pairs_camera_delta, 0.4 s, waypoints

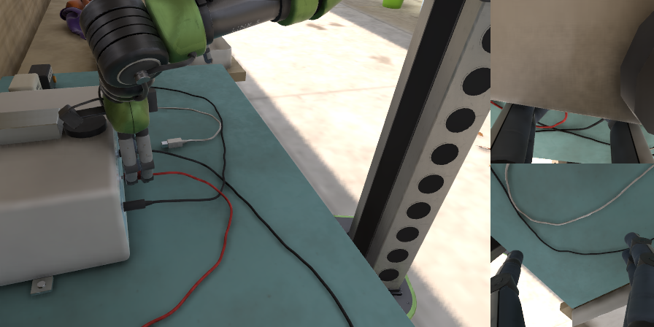R -156 -253 809, -9 82 56, -98 -18 10, 126, tips 0 -75 146, 12 74 147, -12 74 147. L -173 11 564, -6 81 58, -43 -55 72, 6, tips 0 12 144, 12 -11 146, -12 -13 147. Base. Camera 412, 6 -81 -58

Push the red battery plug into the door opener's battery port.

R: position x=-1 y=+0 z=+0 | L: position x=-16 y=+0 z=-9 rotation rx=-0.8 ry=-1.0 rz=+1.2 grip=-6 thumb thumb_x=+0 thumb_y=-27 thumb_z=-16 index index_x=+0 index_y=+22 index_z=-11 middle middle_x=+0 middle_y=+24 middle_z=-12
